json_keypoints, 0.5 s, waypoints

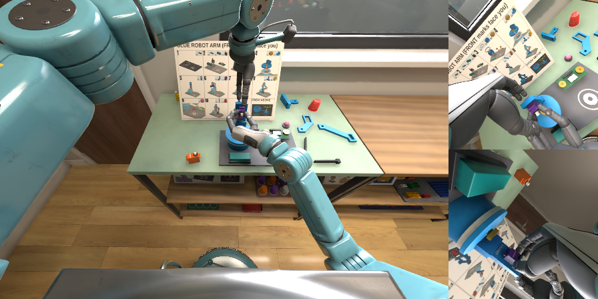R 553 -53 950, 100 3 0, -3 100 3, 14, tips 15 32 124, 24 60 125, 6 61 125. L 570 -54 1001, -38 0 -92, -92 -1 38, 60, tips 15 -9 124, 23 -85 126, 7 -85 125. Base. Camera 174 0 1275, 59 0 -80, 1 -100 0
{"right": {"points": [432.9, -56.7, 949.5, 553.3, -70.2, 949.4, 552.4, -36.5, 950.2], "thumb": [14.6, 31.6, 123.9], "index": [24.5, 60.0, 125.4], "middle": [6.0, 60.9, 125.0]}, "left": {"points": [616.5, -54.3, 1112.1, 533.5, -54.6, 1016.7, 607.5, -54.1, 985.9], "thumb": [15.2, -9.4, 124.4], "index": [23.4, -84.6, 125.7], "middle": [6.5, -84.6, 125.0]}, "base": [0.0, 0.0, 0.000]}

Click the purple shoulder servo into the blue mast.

{"right": {"points": [447.1, -56.6, 950.5, 567.4, -63.6, 949.4, 566.8, -43.1, 950.1], "thumb": [18.6, 63.6, 109.8], "index": [21.1, 42.5, 118.5], "middle": [5.2, 47.3, 118.1]}, "left": {"points": [607.0, -54.2, 1100.9, 524.1, -54.5, 1005.4, 597.9, -54.1, 974.8], "thumb": [15.5, -9.7, 124.5], "index": [23.4, -84.8, 125.7], "middle": [6.5, -84.6, 124.9]}, "base": [0.2, 0.0, 0.000]}
